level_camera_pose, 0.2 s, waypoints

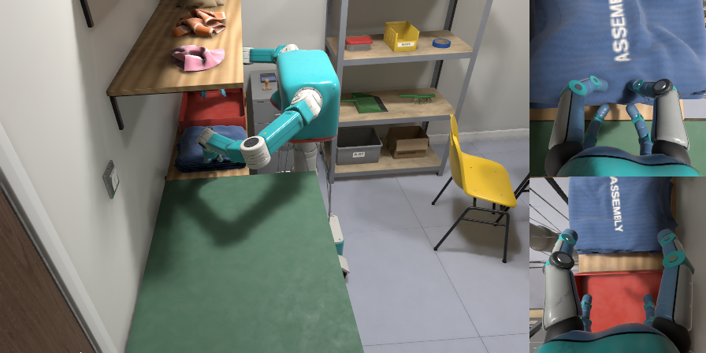R -298 880 1849, 2 86 -50, -73 36 58, 126, tips 0 -72 123, 72 0 123, 0 72 123, -72 0 123. L -277 1023 1514, -3 80 61, 67 -43 60, 41, tips 0 28 122, 27 0 122, 0 -27 122, -27 0 122. Base. Camera 1112, -3 61 79, 100 4 0
R426720712502586450427536558126t500500500i500500500m500500500r500500500 L431756629497580561567457560041t500500500i500500500m500500500r500500500 B500500500

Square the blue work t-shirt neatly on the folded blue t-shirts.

R425720712t500501500 L430756629498585552567463564015t500489497i484500494m500516494r516500494
